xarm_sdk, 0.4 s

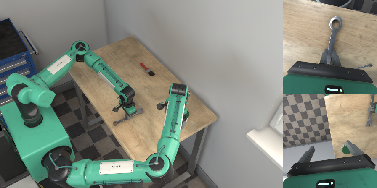R 656 -252 257, 0 0 -100, 0 100 0, 110. L 559 51 15, -1 0 -100, 0 100 0, 16. Camera 28 -885 1424, 37 55 -74, 83 -55 1
right.set_servo_cartesian([655.8, -251.9, 257.3, -180.0, -0.1, 180.0])
right.set_gripper_position(850)
left.set_servo_cartesian([558.6, 50.7, 15.0, 179.9, -0.6, 179.9])
left.set_gripper_position(122)

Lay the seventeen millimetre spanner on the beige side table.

right.set_servo_cartesian([655.4, -251.7, 257.5, -179.9, 0.0, 180.0])
left.set_servo_cartesian([558.5, 50.4, 10.9, 179.9, -0.5, 179.8])
left.set_gripper_position(0)
